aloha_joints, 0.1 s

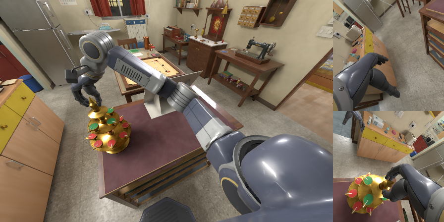R joints 1 89 -52 65 70 -86 1, 544 95 1146, 0 -1 -100, 54 84 -1, 34, tips 15 22 124, 24 70 125, 6 72 126, -10 40 58, -22 41 52. L joints 88 60 -52 84 63 -83 -18, 429 556 983, 0 0 -100, -100 -9 0, 96, tips 15 12 123, 21 -106 124, 4 -106 125, -13 -107 122, -28 -104 102. Torso joints 582. Base. Head -25 45. Camera 107 -33 1445, 64 -30 -71, -42 -91 0
[1.543, 1.041, -0.913, 1.460, 1.100, -1.443, -0.317, 1.00, 0.015, 0.012, 0.123, 0.021, -0.106, 0.124, 0.004, -0.106, 0.125, -0.013, -0.107, 0.122, -0.028, -0.104, 0.102, 0.013, 1.557, -0.915, 1.137, 1.229, -1.508, 0.010, 0.35, 0.015, 0.022, 0.124, 0.024, 0.070, 0.125, 0.006, 0.072, 0.126, -0.010, 0.040, 0.058, -0.022, 0.041, 0.052, 0.582, 0.000, 0.000, 0.000, -0.435, 0.784]

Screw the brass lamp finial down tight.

[1.543, 1.041, -0.912, 1.459, 1.100, -1.443, -0.318, 1.00, 0.015, 0.012, 0.123, 0.021, -0.106, 0.124, 0.004, -0.106, 0.125, -0.013, -0.107, 0.122, -0.028, -0.104, 0.102, -0.047, 1.570, -0.828, 0.895, 1.432, -1.587, -0.567, 0.37, 0.015, 0.022, 0.124, 0.024, 0.072, 0.125, 0.006, 0.073, 0.125, -0.010, 0.040, 0.060, -0.021, 0.038, 0.055, 0.582, 0.000, 0.000, 0.000, -0.434, 0.784]
